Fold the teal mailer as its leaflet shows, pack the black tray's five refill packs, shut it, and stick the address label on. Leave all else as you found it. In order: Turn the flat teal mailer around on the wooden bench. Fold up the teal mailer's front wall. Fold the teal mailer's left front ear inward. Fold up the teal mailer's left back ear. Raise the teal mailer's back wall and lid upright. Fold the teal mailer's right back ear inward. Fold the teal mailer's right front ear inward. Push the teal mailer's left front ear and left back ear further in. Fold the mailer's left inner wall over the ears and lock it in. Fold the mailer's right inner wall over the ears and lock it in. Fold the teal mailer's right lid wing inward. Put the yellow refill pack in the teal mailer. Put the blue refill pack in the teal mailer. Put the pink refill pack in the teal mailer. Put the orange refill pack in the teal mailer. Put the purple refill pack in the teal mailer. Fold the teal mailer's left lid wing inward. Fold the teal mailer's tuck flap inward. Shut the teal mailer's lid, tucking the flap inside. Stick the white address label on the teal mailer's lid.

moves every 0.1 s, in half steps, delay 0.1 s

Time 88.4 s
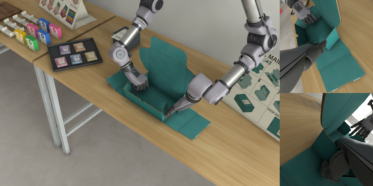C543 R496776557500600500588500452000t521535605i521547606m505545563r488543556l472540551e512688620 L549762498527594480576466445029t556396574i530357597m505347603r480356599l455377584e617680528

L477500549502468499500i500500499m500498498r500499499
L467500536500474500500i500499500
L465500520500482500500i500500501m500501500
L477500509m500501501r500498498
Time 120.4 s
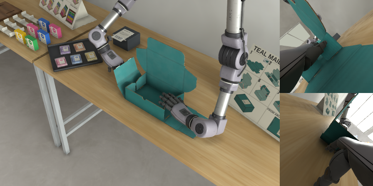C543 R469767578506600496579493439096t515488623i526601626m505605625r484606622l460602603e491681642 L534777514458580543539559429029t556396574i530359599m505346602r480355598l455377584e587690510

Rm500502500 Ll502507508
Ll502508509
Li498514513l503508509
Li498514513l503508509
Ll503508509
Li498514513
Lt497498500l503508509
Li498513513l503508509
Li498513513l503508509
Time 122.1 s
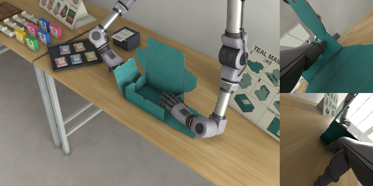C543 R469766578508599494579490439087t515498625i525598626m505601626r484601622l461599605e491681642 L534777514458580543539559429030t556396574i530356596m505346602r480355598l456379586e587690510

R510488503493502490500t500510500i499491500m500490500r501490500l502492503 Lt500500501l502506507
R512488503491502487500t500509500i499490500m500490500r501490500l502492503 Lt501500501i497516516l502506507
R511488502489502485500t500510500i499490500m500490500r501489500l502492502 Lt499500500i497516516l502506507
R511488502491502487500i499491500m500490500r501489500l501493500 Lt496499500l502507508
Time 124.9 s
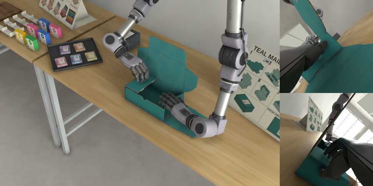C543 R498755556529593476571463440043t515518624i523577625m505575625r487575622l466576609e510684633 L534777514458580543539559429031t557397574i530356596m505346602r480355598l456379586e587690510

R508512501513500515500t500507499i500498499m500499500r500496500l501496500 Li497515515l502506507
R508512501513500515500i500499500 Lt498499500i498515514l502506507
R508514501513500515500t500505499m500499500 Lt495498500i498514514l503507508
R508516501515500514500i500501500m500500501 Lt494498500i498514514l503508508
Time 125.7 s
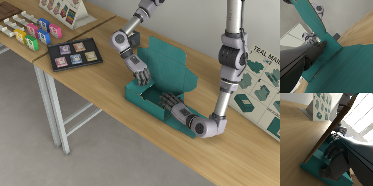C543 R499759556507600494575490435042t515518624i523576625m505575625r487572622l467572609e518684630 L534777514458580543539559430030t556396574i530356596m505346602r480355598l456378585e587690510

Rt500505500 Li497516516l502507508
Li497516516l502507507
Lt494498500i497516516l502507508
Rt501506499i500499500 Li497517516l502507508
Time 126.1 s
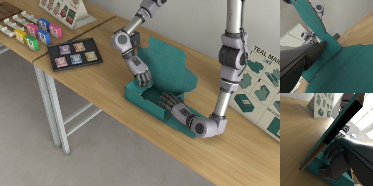C543 R499760556505600496576494435043t515518625i523576625m505575625r487572622l467572609e518684630 L534777514457580543539559429030t556396574i530355595m505346602r480355598l456378585e587690510

R502508506t501510499i500497500m500498500 Li497517516l502506507
R502512509t501512498i500496499m500497499r500499500l500499500 Li497517516l503507508
R500514510t501512498i500496499m500496499 Lt493498500i497516515l503507508
R500514510t501513497i500495499m500495499r500499500l500498500 Li497515514l503508508
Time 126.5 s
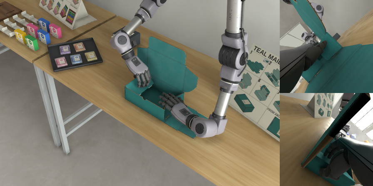C543 R498761556505600496576494435037t515522624i523573625m505575625r487571622l467571609e518684630 L534777514457580543539559429029t556396574i530358598m505346602r480355598l456378585e587690510

R498514511t501512498r500499500 Li497515514l503508508
R498514511t501512498i500495499m500495499r500498500 Lt491497501i497515514l503507508
R499514508t501512498i500494499m500494499r500497500l500499500 Li497515514l503507508
R499512508t501512498i499493499m500494499r500497499l500499500 Lt491497500i497515514l502507508
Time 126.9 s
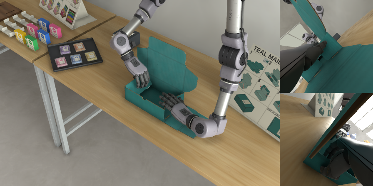C543 R497763557505600496576494435027t515528623i523570624m505570624r487569621l467570609e516684630 L534777514458580543539559430029t555396575i530358598m505346602r480355598l456378585e587690510

R500512510t501512497i499493499m500495499r500496499l500498500 Lt490497500i497515514l503507508
R498512511t501513497i499493499m500495499l500498500 Li498515514l503507508
R497510510t501513497i500493499m500495499r500497500l501497500 Lt492497500i498514514l503508508
R499510508t502513497i499492499m500495499r500497500 Li498514514l503508508
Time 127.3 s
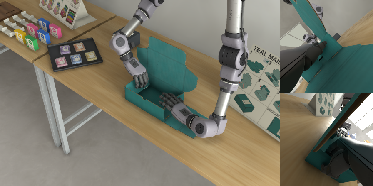C543 R496764558505600496576494435019t515533622i522567624m505568624r487566621l468568610e515685631 L534777514458580543539559429029t554396575i530357597m505346602r480355598l456378585e587690510

R498510511t502513496i499491498m500494499l500498500 Li497514514l503507508
R498510511t501514496i499490498m500493499r500496499l500498500 Lt491497500i497516515l502506507
R498510511t501515495i499489497m500492498r500495499l500498500 Lt490497500i497516516l502507507
R498510511503500500500t502515495i499488496l500498500 Li497516515l503507508
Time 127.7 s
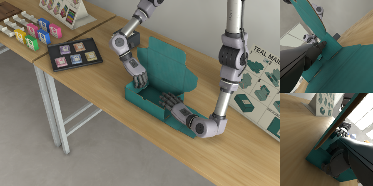C543 R496765558505600496576494435016t515536622i522566625m505567625r488566621l468565610e514685631 L534777514458580543539559429029t553395575i530356596m505346602r480355598l456379586e587690510

R497510510509500496500t502516494i499487496m500491497l500498500 Li497515515l502507508
R499508508516498488500 Lt493498499i497516515l502507507
R499508508520498483500t502517494i499486496m500491497r500494498 Li497516515l503507508
R499510508525498479500t503519493i499486496m500490497 Lt496498499i497516516l503507508
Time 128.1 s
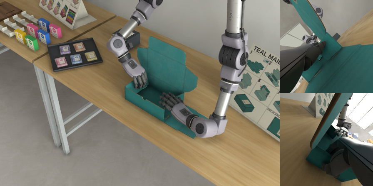C543 R496764558514599506576494435014t515536622i522565624m505565624r488565620l468564610e511686627 L534777514458580543539559429028t553395574i530357597m505346602r480355598l456378585e587690510

R500510507528498477500t503521492i499485495l500497499 Lt495498500i497515515l502507507
R502510509531498478500t503522491i499485495m500490496r500496499 Lt496499500i497516515l503507508
R503512510531498478500t503523491m500490497 Lt495499500i497516516l503507508
R505512511528500477500t503525490i499486495m500490497l500499500 Li497517516l502507508
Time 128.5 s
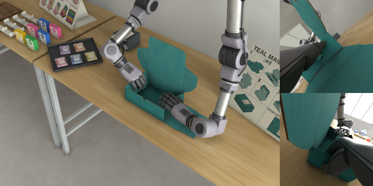C543 R496764558527593524576494435012t515535622i522562624m505563624r488564620l469563609e504690618 L534777514458580543539559429029t554395574i530357597m505346602r480355598l456378585e587690510

R507510512525500479500 Lt497499501i497516515l503507508
R507510512521500485500 Lt495499501i497516516l503507508
R508510514515500489500 Lt497499501i497515515l503508508
Rt504526488m500492497l500498500 Li497516515l503508508
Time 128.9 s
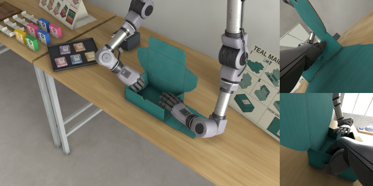C543 R496764558537586535576494435012t514535623i522561624m505563624r488564620l469563609e499691611 L534777514458580543539559429030t554395574i531355595m505346602r480355598l456378586e587690510

Li497516516l502507507
Lt498499500i497516515l502507507
Li497516515l502507507
R507506517500500493500 Lt496499500i497516515l502506507
R507500517492500486500 Lt495499500i497515514l502506507
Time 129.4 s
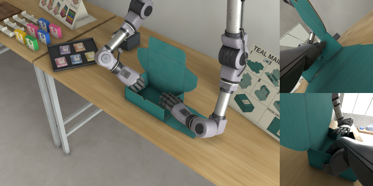C543 R496764558538586534576492435012t514535623i522561624m505563624r488564620l469563609e498691611 L534777514458580543539559429028t554395574i530358598m505346602r480355598l456379586e587690510

R506496518489500481500 Lt498500500i497515514l502506507
R502492513489500481500t504525489l499497499 Lt499500500i497515514l502506507
R501490512490500483500l499497499 Lt497499500i497514514l502507508
R501492512491500487500i499486495l499498500 Li498514513l503507508
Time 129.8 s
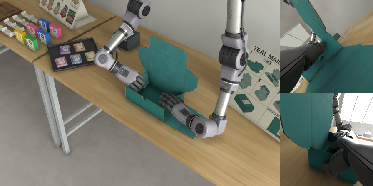C543 R496763559548584526574477437011t515536622i522563624m505563624r488563620l469562609e495691612 L534777514458580543539559429029t555396574i530357597m505346602r480355598l455377584e587690510

R502498509500500497500r500497500l499499500 Li497515514l503507509
R503508508513500511500m500491496l499499500 Li497515515l503508509
R506512505519500519500i499485494r500496499l499498500 Li498514513l503507509
R506514505520500520500t504525489i499484494m500489496r500495499l499498500 Li497514514l503507508
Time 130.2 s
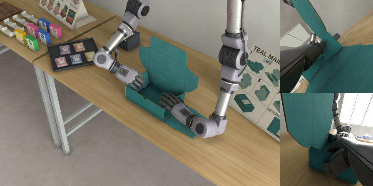C543 R496764559543585531575485436011t515536622i522562624m505563624r488563621l469562609e497691612 L534777514457580543539559429029t554396574i530357597m505346602r480355598l455377584e587690510

R506510505513500515500t504526489l499498500 Li497515514l503507508
R505510506508502507500i499486495l499498500 Li497514513l503507508
Rm500491497r500496499l499498500 Li497515514l503508509
Rt504527488i499488496m500492497l499498499 Li498513513l503508509
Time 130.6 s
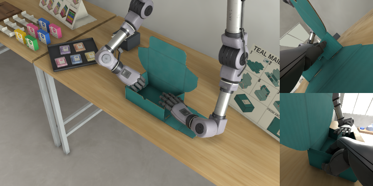C543 R496764559538585536576494435009t515536623i522560624m505561624r488562620l469561609e499691612 L534777514458580543539559429029t554396574i530358598m505346602r480355598l456377584e587689510

Rr500496499l498497499 Lt497499501i498513512l503509509
R502506509496500495500r500496499l498498500 Li498513513l503509509
R502500509491500487500r500496499l498499500 Lt498500501i498513513l503508509
R500496510487500482500r500496499l498499500 Lt499500500i498513512l503508508
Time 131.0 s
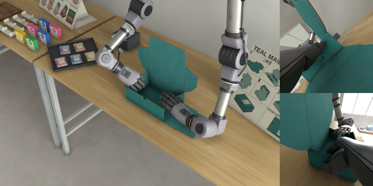C543 R496764559540585534576490435009t515536623i522561624m505561624r488561621l469561609e498691612 L534777514458580543539559429029t554396575i530357597m505346602r480355598l456379586e587690510

R500492510487500482500i499487495r500496499l498498500 Li497514513l503508508
R500490510488500484500m500491496l498498500 Li498513513l503508508
R502492509491502487500t504525489i499485494l498498500 Li498513513l503507508
R503498508499502498500m500490496r500495499l498498499 Lt498499500i498513513l502506508
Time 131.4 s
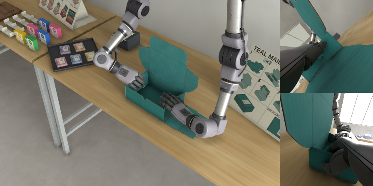C543 R496763559549583526574476437009t515538622i522562625m505562624r488561621l469561609e494691612 L534777514458580543539559429030t555396575i530357597m505346602r480355598l456379586e587690510

R505506506511500512500l498498499 Li497514514l503507508
R506512505519500519500l497498500 Lt499499500i497513513l503508509
R508514504520500520500r500494498l497500500 Li497513513l503509510
R505510504513500515500m500491496l497499500 Li497513513l503508509
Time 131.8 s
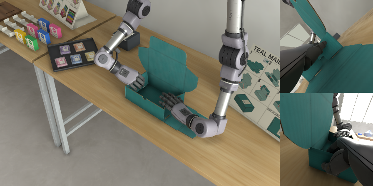C543 R496764559542585533575488435009t515537623i522561624m505561624r488561621l469561609e498691612 L534777514457580542539559429029t554396575i530357597m505346602r480355598l456378585e587689510

Ri499487495l497499500 Lt497499500i497513513l503508509
Rr500495499l497499500 Lt500500499i497513513l503508509
Rm500492497l497499500 Li497513513l503509510
Rl497499500 Li497513513l503509510
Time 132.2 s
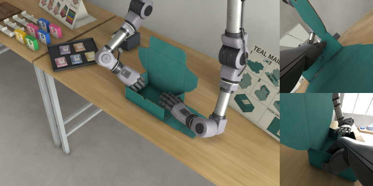C543 R496764559538585536576494435008t515537623i522560624m505560624r488561621l469561609e499691611 L534777514457580542539559429029t555396574i530357597m505346602r480355598l455377584e587690510

R503506508496500495500r500495498l497499500 Lt498499500i497513513l503510510
R502500509491500487500i500488496l496499500 Li497513513l503510510
R502496509488502484500 Li497514513l503509509
R502490509487502482500 Lt500500501i497514513l503508508
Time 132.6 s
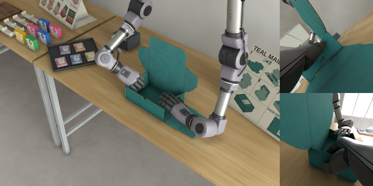C543 R496764559544585530575484436009t515537623i522561625m505561624r488560621l469561609e497691612 L534777514457580542539559429029t555395574i530357597m505346602r480355598l456379586e587690510

R502488509488500484500t504527488i499485494m500490496r500495498 Li497513513l503508508
R502492509491500487500 Li498512512l503507508
R503500508499500498500 Lt499500500i498513513l503507508
R506508505511500512500 Lt500501500i497513513l503507508
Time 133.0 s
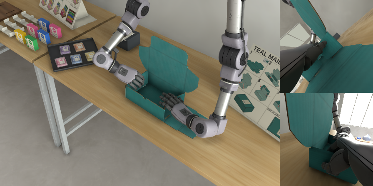C543 R496763559549583526574476437008t515539623i522562625m505561625r488560621l469561609e495691612 L534777514457580543539559429029t555396574i530357597m505346602r480355598l456378585e587690510

R507512502519500519500 Li497513513l503508509
R508514501520500520500 Lt499500500i497513513l503508509
R507510502515500517500 Lt503501500i497513513l503508509
Rr500497499 Lt503501500i497513513l503509509
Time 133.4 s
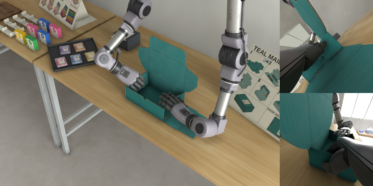C543 R496764559539585535576492435007t515538623i522560624m505560624r488560620l469561609e499691611 L534777514457580543539559429030t556397574i530357597m505346602r480355598l456377585e587689510

Lt502500500i497513513l503509510
Lt501500500i497513513l503509509
Ri499487495r499497499 Lt498499500i497513513l503508509
Rt504525489i500488495r499497499 Lt497499500i497513513l503509509
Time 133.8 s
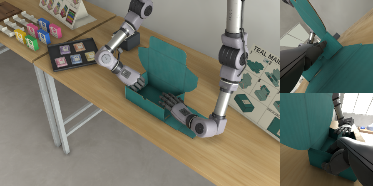C543 R496765559538585536576494435007t515538623i522560624m505560624r488560620l469561609e499691611 L534777514457580542539559429030t556396574i530357597m505346602r480355598l456379586e587690510

R504512505t503520492i500490497m500492497r499497499 Li497513513l503508509
R505514506t503518493i500492497m500493497r499498500 Lt497499500i497513513l503508509
R505518506t502519492m500495499r500499500l500501500 Lt496499500i497513513l503508509
R505520506t502518493i499492498m500496499 Li497513513l503509510
R506524505t501517494i499492498r500499500 Lt495498500i497513513l503509510
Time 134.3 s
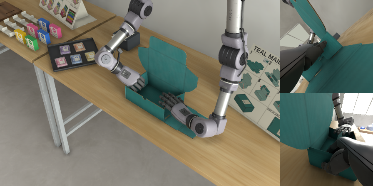C543 R496765559538585536576494435008t517538623i522561624m505561625r488561621l469561609e498691611 L534777514457580542539559429030t556396574i530357597m505346602r480355598l456377584e587689510

R508528507t500516495i499492498 Lt494498501i497513513l503509509
R508526507t500515494l500501500 Li497513513l503509509
R507528510 Li497513513l503509509
R507530510 Lt496498500i497513513l503508509
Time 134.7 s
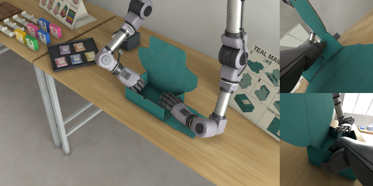C543 R496767559536587535576494436008t518537623i522560625m505560625r488561621l469562609e499691611 L534777514457580543539559429030t555396575i530357597m505346602r480355598l456379586e587689510

R507530510t499515495i499493498m500496499 Lt493498500i497513513l503508508
Rr500499500 Lt492497500i497513513l503508509
R508526511 Lt498499500i497513513l503508509
Rr500499500 Lt497498499i497513513l503508509
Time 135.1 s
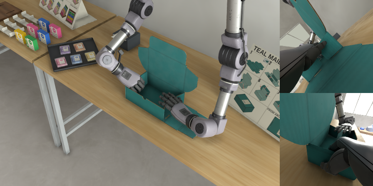C543 R495768558533588533577495436007t519537623i522559624m505559624r488560621l469562609e499691611 L534777514457580543539559429029t554396575i530357597m505346602r480355598l456377585e587690510

Lt498499499i497513513l503509509
Lt492497500i497513513l503509510
R508528511 Lt495498500i497513513l503509509
R508530511 Lt496499500i497514513l503508509
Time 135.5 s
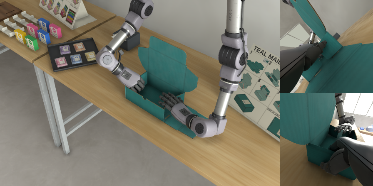C543 R495768558533589533577495436007t519537623i522559624m505559624r488559621l469562609e499691611 L534777514457580542539559429029t555395574i530357597m505346602r480355598l456378585e587690510

R509532513i500495498r500499500 Lt497499500i497514513l503509509
R509530513 Lt498500500i497513513l503508509
Rr500499500 Lt499500500i497513513l503509509
Rr500499500 Lt497499500i497513513l503508509
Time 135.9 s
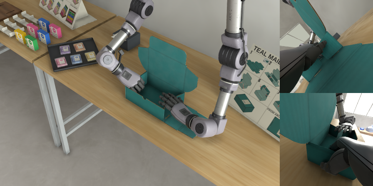C543 R495769558531589532577495437005t519537623i521558624m505557624r488558621l469562609e500691611 L534777514457580542539559429030t555396574i530357597m505346602r480355598l456378586e587690510

Lt495499500i497513513l503509509
Rt498517493i500495498r500499500 Li497513513l503508509
R509516513t500526488i499490496m500496498r500497499 Lt496499501i497513513l503508509
R509504513t501529485i499489495m500495497 Li497513513l503508509
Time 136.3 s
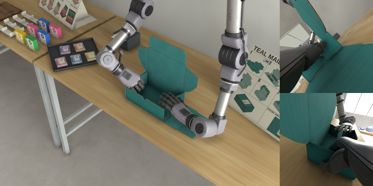C543 R495768558531589533577496437004t518538623i521557623m505557624r488556621l469562609e500691612 L534777514457580543539559429030t555396574i530357597m505346602r480355598l456377585e587690510

R511496512t501530485i499488495m500494497r500497499 Li497513513l503509510
R510490510 Lt497499500i497513513l503509510
R507484510503504483500t504531485i499487495m500494498 Li497513513l503509510
R502480509493504478500t506532484 Li497513513l503510510
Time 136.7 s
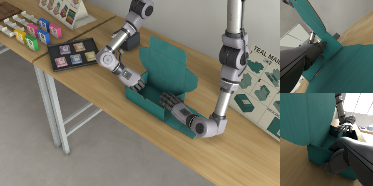C543 R496766559535587534577494436004t514537623i521557623m505556623r488555621l469562609e499691612 L534777514457580542539559429030t555396575i530357597m505346602r480355598l455377584e587690511

R500480510491504474500 Li497513513l503510510
R497482510489504475500t507533483r500499500 Li497513513l503509509
R497486510491504477500i499486494 Li497513514l503508509
R497490510493504480500t508533483 Li497513514l503508509
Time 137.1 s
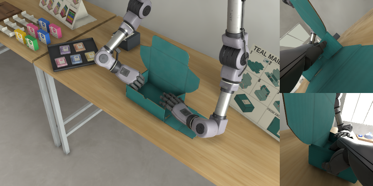C543 R496763559546585526576478438004t514538623i521558624m505556624r489554620l469562609e496691612 L535777514457580543539559429031t555396575i531355595m505346602r480355598l456378586e587690510

R499498508502504493500i499485493r500498499 Li497514514l503508509
R502506506515506507500 Li497514515l503509509
R504512505522506513500t507533483i499482492m500493497 Li497515516l503508508
R505514504523504515500 Lt497498499i497516517l503508508
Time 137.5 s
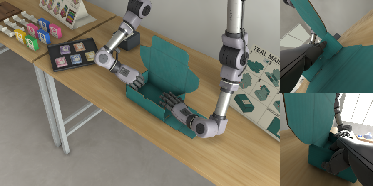C543 R496764559542586530576486436003t515539623i521558624m505557624r488555621l469562609e497691612 L534777514457579543539559429031t555396575i531354594m505346602r480355598l456380587e587689510

R505508504518502511500 Li497517517l503507507
Li497517516l503507507
R504500505t509533483i499484493 Lt498499500i497517517l503507507
Li497518517l502505506
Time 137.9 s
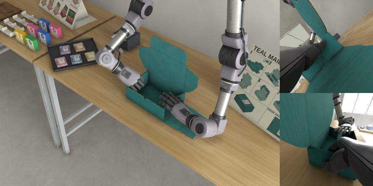C543 R496766559537586536576495435003t515539624i521557624m505557624r488556621l469562609e499691612 L534777514457580543539559429030t556396574i531355595m505346602r480355598l456381588e587690510

Rt509532484i499485494r500497499 Li497518517l502504505
R504502505t508528487i499487495m500494498r500498499 Li497518516l502505506
R504506505t508525489i499488496r500498500 L513534515t498500500i497518516l502506506
R504508505t508523490i499489496m500495498r500499500 Li497517515l503506506
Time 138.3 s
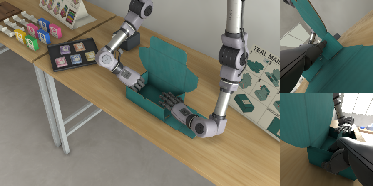C543 R496766559537586536576494435004t516538624i521557625m505557624r488556621l469562609e499691611 L534777514458579543539559430030t556396574i531355595m505346602r480355598l456379586e587690510

R504510505t508522491i499490496 L515534517t497499501i497515514l502505506
R505514506t507521491i499491496m500496498r500498499 Lt496499501i497515514l502505505
R505518506t506520492 L516534518i497515513l502504505
R506522508 Li497514513l502505505
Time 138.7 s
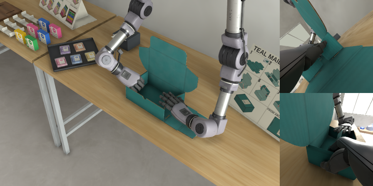C543 R496767559536586535576494435004t520538624i521557624m505557624r488556621l469562609e499691611 L535777515458580544539559430030t555396575i530356596m505346602r480355598l456379586e587689510

R507524510t498519493i499493498r500499500 Li497512511l502504505
R507526510t497518493m500496499 Lt498499500i498511509l503506507
R507528510 Li498511509l503506507
Li498511509l503507508
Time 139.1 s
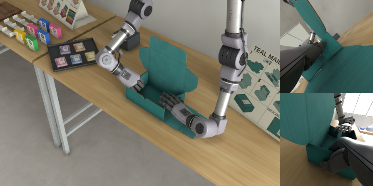C543 R496768558534588534577494436004t520538624i521557625m505556625r488556621l469562609e499691611 L535777514458580543539559429027t554396574i530360599m505346602r480355598l455377584e587689510

R508526511 Lt499500500i498508508l503507508
Li498507507l503507508
Li498506507l503507508
Li498507508l503507509
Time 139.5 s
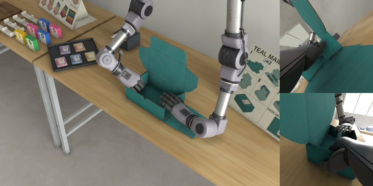C543 R496768558534588533577495436004t520538624i521557625m505556625r488556621l469562609e499691611 L535778514458580543539559429028t555396574i530359598m505346602r480355598l456377584e587690510

R508526511 Li498507508l503507509
R508530511 Lt498500501i498508509l503508510
R508530511 Li498509510l503508510
R508530511 Li498510510l503509511
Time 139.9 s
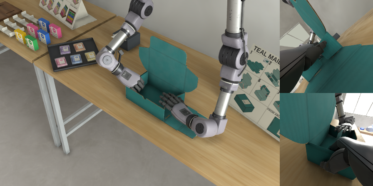C543 R495768558533589533577495437004t520538624i521557625m505556625r488556621l469562609e499691611 L535777514457580543539559429029t555396575i530357597m505346602r480355598l455375582e587689510

Li498509510l503509511
Lt497499500i498509510l504510511
Li498508509l504510511
Li498509510l503509510
Rt498520492i499492497m500496498 Li498510511l503510510
